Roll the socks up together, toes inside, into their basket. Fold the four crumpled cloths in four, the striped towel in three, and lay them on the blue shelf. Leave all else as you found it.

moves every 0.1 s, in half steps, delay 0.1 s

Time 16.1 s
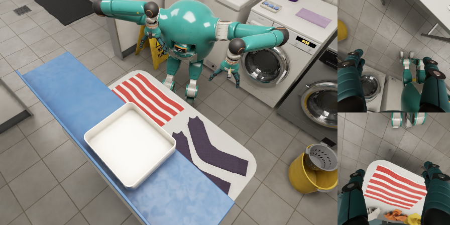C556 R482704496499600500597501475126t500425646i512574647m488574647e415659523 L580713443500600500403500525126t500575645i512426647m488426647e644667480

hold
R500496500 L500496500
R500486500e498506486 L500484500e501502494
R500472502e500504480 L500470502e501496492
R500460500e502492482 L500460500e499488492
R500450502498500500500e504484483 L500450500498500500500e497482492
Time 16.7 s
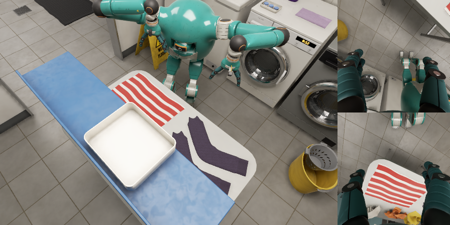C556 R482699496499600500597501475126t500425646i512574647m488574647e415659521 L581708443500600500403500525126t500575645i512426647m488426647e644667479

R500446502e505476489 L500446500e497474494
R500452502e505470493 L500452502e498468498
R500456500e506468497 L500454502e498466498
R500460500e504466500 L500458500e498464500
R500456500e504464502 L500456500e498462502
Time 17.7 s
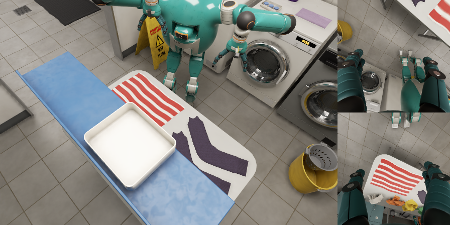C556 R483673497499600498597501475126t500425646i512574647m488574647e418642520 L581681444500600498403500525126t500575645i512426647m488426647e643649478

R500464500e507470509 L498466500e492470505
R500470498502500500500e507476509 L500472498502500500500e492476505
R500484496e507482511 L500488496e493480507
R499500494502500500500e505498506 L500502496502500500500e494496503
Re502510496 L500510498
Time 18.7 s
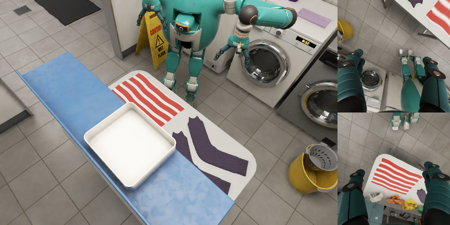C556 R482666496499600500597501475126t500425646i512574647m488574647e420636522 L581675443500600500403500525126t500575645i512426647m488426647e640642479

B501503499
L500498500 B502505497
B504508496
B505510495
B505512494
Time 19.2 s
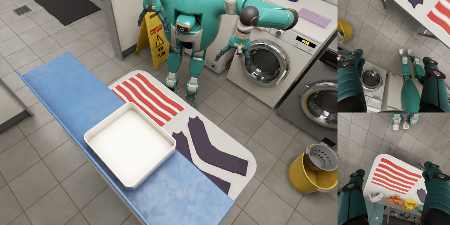C556 R484666495499600500597501474126t500425646i512574647m488574647e421636522 L581676442500600500403500526126t500575645i512426647m488426647e641642477

B506514493
B507516492
B508519492
B509521491
B510522489
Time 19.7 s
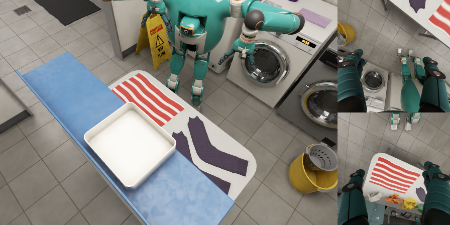C556 R489666490499600500596501471126t500425646i512574647m488574647e427636520 L585675434500600500404500529126t500575645i512426647m488426647e646642469

B510524488
B511526488
B512528487
B513529486
B514531485
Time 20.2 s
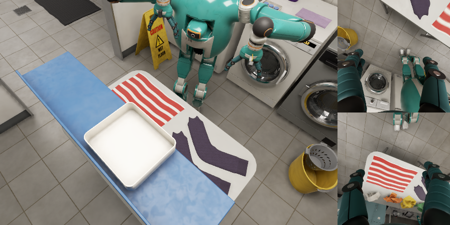C556 R498666483499600500594501467126t500425646i512574647m488574647e436636516 L591675423500600500406500533126t500575645i512426647m488426647e653642455

B514533484
B515534484
B515535483
B516536483
B516537482
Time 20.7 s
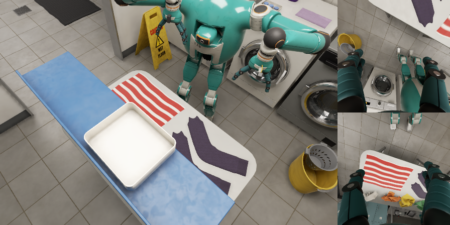C556 R508666474499600500592501461126t500425646i512574647m488574647e448636510 L597675407500600500408500539126t500575645i512426647m488426647e661642437

B517537482
B517538482
B517539481
B518540481
B518540481
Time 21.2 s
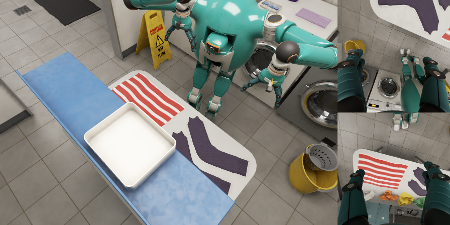C556 R519666462499600500589501455126t500425646i512574647m488574647e462636502 L603675389500600500411500545126t500575645i512426647m488426647e669642414

B518540481
B518540481
B518540481
B517540481
B517540481
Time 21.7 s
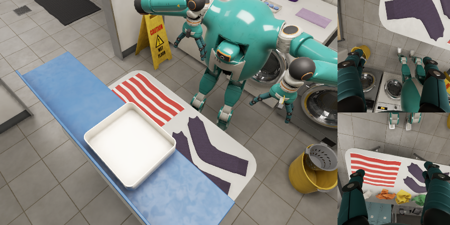C556 R529666448499600500586501448126t500425646i512574647m488574647e475636492 L608675370500600500414500551126t500575645i512426647m488426647e675642390

B518539481
B518539481
B517538481
B516537482
B516536483
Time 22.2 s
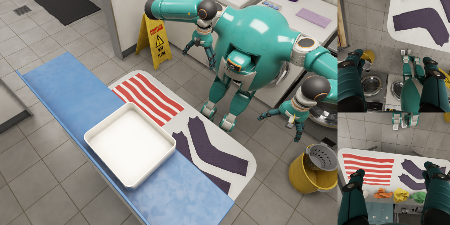C556 R538666434499600500582501442126t500425646i512574647m488574647e488636482 L612676351500600500418500557126t500575645i512426647m488426647e680642366

B515536483
B515535483
B515533484
B514531485
B513530486
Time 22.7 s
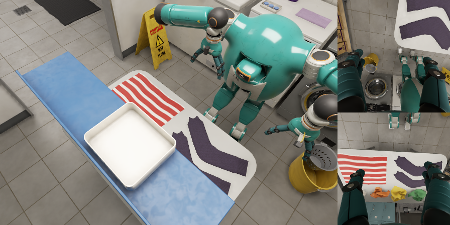C556 R546666422499600500578501437126t500425646i512574647m488574647e499636473 L614675334500600500422500562126t500575645i512426647m488426647e683642344

B512529487
B512527487
B511525488
B510523489
B509521490
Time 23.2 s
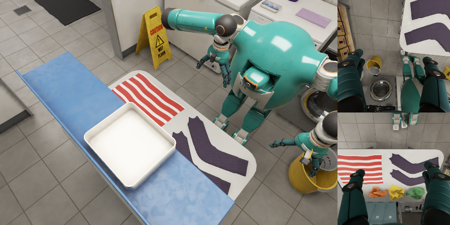C556 R551666411499600501575501434126t500425646i512574647m488574647e507636465 L615676320500600500425500566126t500575645i512426647m488426647e685642327

B509519490
B508518491
B506516493
B505513494
B505510495
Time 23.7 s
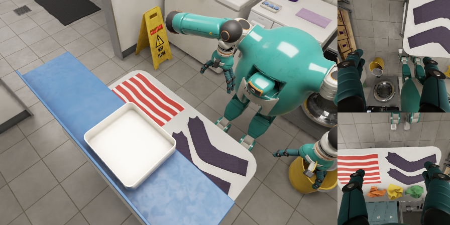C556 R555666404499600501573501431126t500425646i512574647m488574647e512636459 L615676311500600500427500568126t500575645i512426647m488426647e685642315

B504508496
B503507497
B502505498
hold
hold
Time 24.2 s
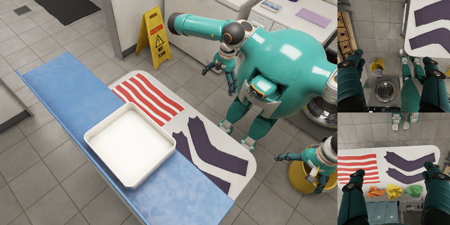C556 R556666402499600501572501430126t500425646i512574647m488574647e514636456 L615676308500600500428500569126t500575645i512426647m488426647e685642310

hold
hold
hold
R495510494500502500500t500502500i500498500m500498500e501494508 L492510499500498500500t500497500i500503500m500503500e496494500
R489522489500506500500t500511500i500489500m500489500e500490514 L482518502500496500500t500489500i500511500m500511500e492492501
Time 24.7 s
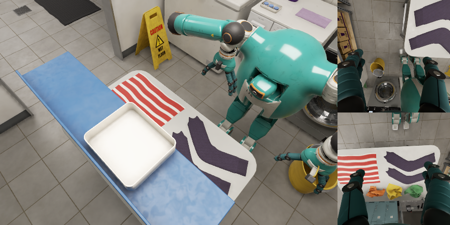C556 R556666402499600501572501430126t500425646i512574647m488574647e514636456 L615676308500600500428500569126t500575645i512426647m488426647e685642310

R483528488500508500500t500512500i500488500m500488500e500488516 L478522502500496500500t500488500i500512500m500512500e488498499
R483528488500508500500t500511499i500489499m500489499e502488514 L478524500500496500500t500489500i500511500m500511500
R484528486500508500500t500508499i500490499m500490499 L478524500500496500500t500492500i500511500m500511500
R484530486498508500500t500506500i500489500m500489500 L476528501500496500500t500494500i500511500m500511500
R482534484500508500500t500506500i500488500m500488500 L474530501500494500500t500495500i500511500m500511500
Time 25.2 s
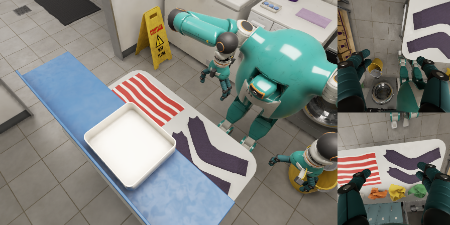C556 R551674398499600501567501425100t500440645i512557646m488557646e514634459 L609682308500600500425500566100t500560646i512443647m488443647e681642310

R478536484500510500500t500506500i500487500m500487500 L472530501500494500500t500494500i500511500m500511500
R478538482500510500500t500507500i500488500m500488500 L470534501500494500500t500493500i500511500m500511500
R478542482500512500500t500508500i500488500m500488500 L470536501500494500500t500492500i500511500m500511500
R476544481498512500500t500508500i500488500m500488500 L466538502500492502500t500492500i500511500m500511500
R474546479498512500500t500509500i500488500m500488500 L464540502498492502500t500491500i500512500m500512500
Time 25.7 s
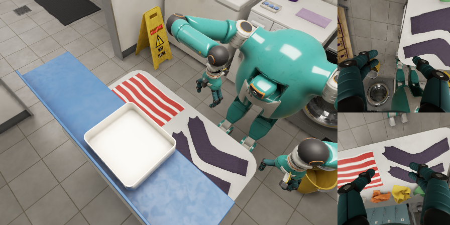C556 R546684394500600501559501419072t500450646i512540647m488540647e513639458 L601691309500600501422500562074t500550646i512459647m488459647e674646309

R473548477500512500500t500509500i500494500m500494500 L462542502498492500500t500491500i500512500m500512500
R473550477500512500500t500509500i500495500m500495500 L462542502500492500500t500491500i500505500m500505500
R473552477500514500500t500511500i500496500m500496500 L460544502500492500500t500490500i500505500m500505500
R471552475500514500500t500512500 L460546502500492500500t500489500
R471552475498514500500t500507499i500493499m500493499e499520490 L460546502500492500500t500497499i500505499m500505499
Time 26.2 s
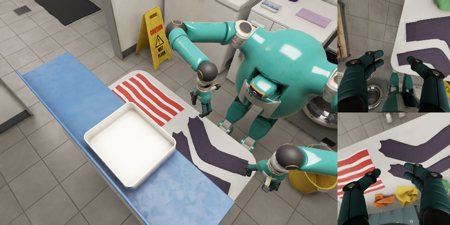C556 R538698388500600501549501413048t500464646i512530647m488530647e511646457 L591703309500600500417500556049t500537646i512470647m488470647e665652309

R471552477498514502500t500502500i500499500m500499500 L460544502500492500500t500487497i500512497m500512497
R471552477500514500500t500507499i500495499m500495499 L460544502498492500500t500496499i500502499m500502499
R473550477500514500500t500502500i500502500m500502500 L462542502498492502500t500488498i500506499m500506499
R473550477498512500500e503534488 L462542502500492502500t500502501i500494501m500494501
R476546479498512500500e503534488 L464542502500492500500
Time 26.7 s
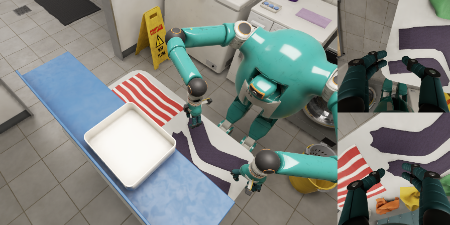C556 R530712382500600501537501407036t500472645i512526646m488526646e511653453 L580715310500600500413500549030t500525644i512478645m488478645e655658310

R476544481500512500500 L466538502500494500500i500494501m500494501
R476546483500512500500 L468538502500494500500
R478538480498510502500 L470532501498494502500
R480536482500510500500 L472532503498494500500
R482534484500508500500 L474530503500494500500
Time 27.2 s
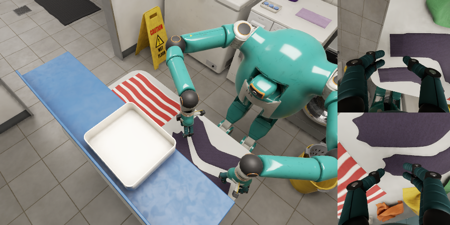C556 R524724376500600500527500404039t500471645i512528646m488528646e512661450 L571725311500600500410500544040t500529645i512472646m488472646e646664313

R482532486498508500500 L474528501500494500500
R485530488498508500500 L476526501500496500500
R485528488500508500500 L478524500500496500500
R487526487500508500500 L480524500500496502500
R489524487500506500500 L482522500500496502500
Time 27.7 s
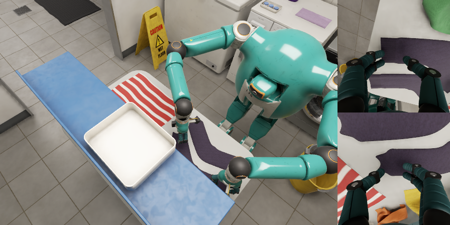C556 R519732373500600500520500402039t500471645i512528646m488528646e513666446 L565732311500600500408500540040t500529645i512472646m488472646e639667317

R491516493 L490514501
hold
hold
hold
hold
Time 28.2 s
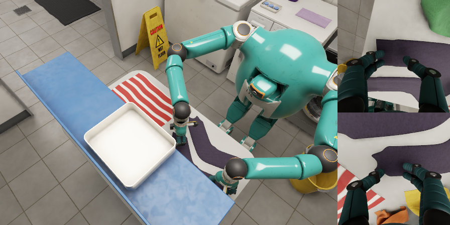C556 R518735371500600500518500402039t500471645i512528646m488528646e514667445 L563735311500600500408500538040t500529645i512472646m488472646e637669318

R500504500 L500504500
R500508502 L500508500
R500510502 L500510500
R500510502 L502510500
R502512502 L502512500
R502512502 L502512500
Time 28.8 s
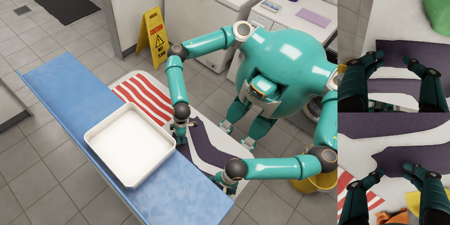C556 R518737372500600500518500402039t500471645i512528646m488528646e514669445 L563737311500600500408500538040t500529645i512472646m488472646e637670319

R500510502 L502510500
R500510502 L502510500
R500512504 L502512500
R500512504 L502512500
R500512502 L500512500
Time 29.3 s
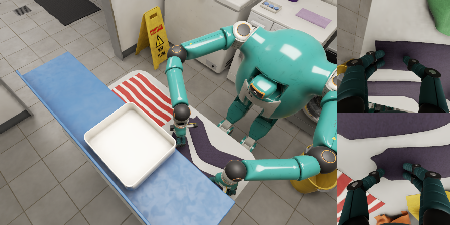C556 R518740372500600500518500402039t500471645i512528646m488528646e514670446 L564740311500600500408500538040t500529645i512472646m488472646e637672319

R500512502 L500512500
R500512502 L502512502
R500510502 L502510500
R500510502 L502508500
R500500500 L500500500
